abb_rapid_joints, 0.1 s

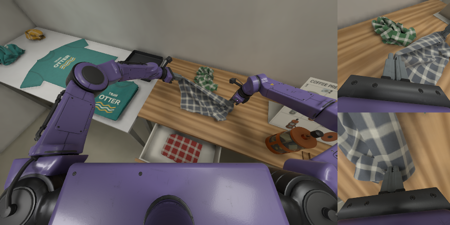R joints 102 72 56 98 77 69 -44, 502 -382 917, 11 13 -99, 74 -67 0, 2. L joints 98 4 39 58 45 -32 83, 665 -70 976, 30 -80 -52, -94 -34 -1, 5. Torso joints 824. Base. Head 0 62. Camera 114 0 1522, 47 0 -88, 0 -100 0
T_ROB_R: MoveAbsJ [102.3,71.5,56.4,98.0,76.5,69.2,-44.0], vmax, fine, tool0;
T_ROB_R: g_MoveTo 2.4;
T_ROB_L: MoveAbsJ [98.3,4.3,39.1,57.9,44.9,-31.9,82.5], vmax, fine, tool0;
T_ROB_L: g_MoveTo 5.4;
Set_torso [823.9];
Set_base [0.0,0.0,0.0];
Set_head [0.1,62.0];

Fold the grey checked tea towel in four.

T_ROB_R: MoveAbsJ [102.3,71.6,56.4,97.9,76.6,69.1,-44.0], vmax, fine, tool0;
T_ROB_R: g_MoveTo 23.4;
T_ROB_L: MoveAbsJ [98.4,4.4,39.1,58.0,44.9,-31.8,82.4], vmax, fine, tool0;
T_ROB_L: g_MoveTo 0.0;
Set_base [0.1,0.0,0.0];
